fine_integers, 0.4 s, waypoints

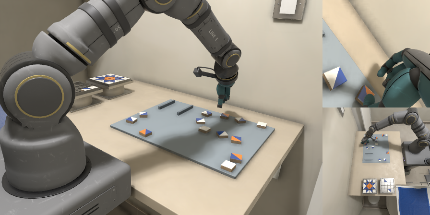R 624 -72 48, -1 0 -100, 97 22 -1, 21, tips 13 16 91, 14 63 91, 5 36 62. Base. Camera -130 -400 346, 74 57 -36, 62 -78 3
62448,-7222,4821,-19571,-24551,108,2061,1311,1649,9079,1353,6307,9121,519,3632,6229,0,0,0

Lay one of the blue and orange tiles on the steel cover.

63228,-8899,3538,-19538,-24613,84,2062,1293,1662,9074,1350,6313,9116,521,3634,6240,12,8,-6
